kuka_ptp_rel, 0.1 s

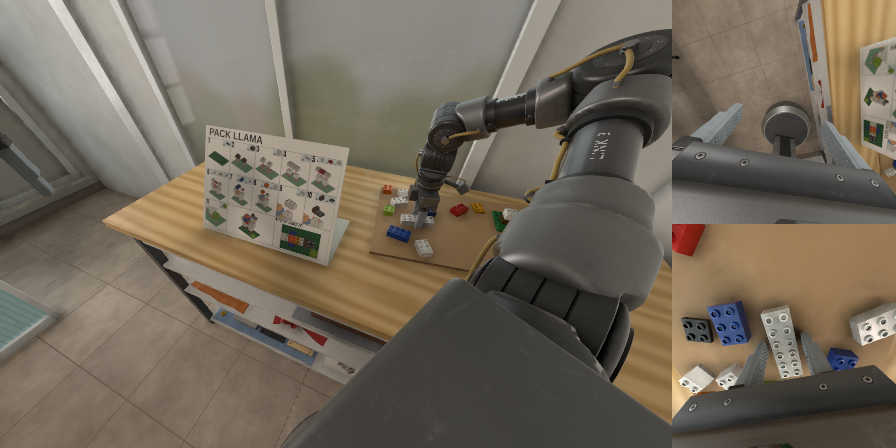R joints -16 115 -5 112 -61 14 75, 358 -575 27, 0 0 -100, -69 73 0, 47. L joints 135 -4 -146 51 -82 69 126, 609 169 302, 0 0 -100, 0 -100 0, 110. Torso joints 608. Base. Head -39 43. Camera 115 -53 489, 57 -46 -68, -63 -78 0

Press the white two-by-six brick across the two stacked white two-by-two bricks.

R: PTP_REL {A1 -0.26, A2 0.01, A3 0.14, A4 -0.12, A5 0.08, A6 -0.01, A7 -0.02}
L: PTP_REL {A1 -0.04, A2 -0.07, A3 -0.16, A4 -0.08, A5 0.08, A6 0.13, A7 -0.02}
